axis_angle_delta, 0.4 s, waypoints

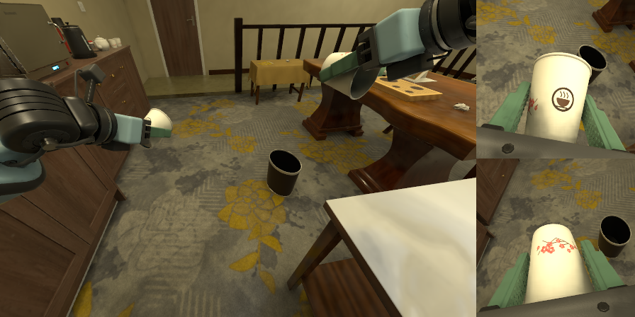R 586 -190 1073, 74 33 -58, 42 -91 2, 58. L 603 206 936, 78 -26 -57, -32 -95 0, 59. Base. Head 0 41. Camera 245 0 1159, 75 0 -66, 0 -100 0

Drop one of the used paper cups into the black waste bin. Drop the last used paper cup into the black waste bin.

right position: 0.0 0.0 0.0; gripper: 5.8
left position: 0.0 0.0 0.0; gripper: 5.8
base: 11.5 0.9 -2.4
